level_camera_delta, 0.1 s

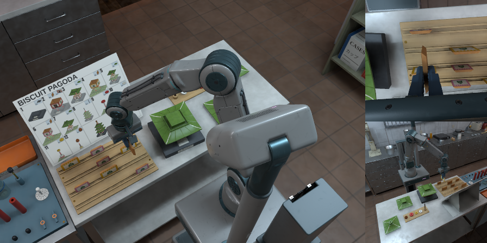R -206 1056 650, 0 100 0, -83 0 -56, 7. Base. Camera 1195, -1 82 58, 100 1 0

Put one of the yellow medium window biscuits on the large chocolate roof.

R539489544501451500501 B500500500
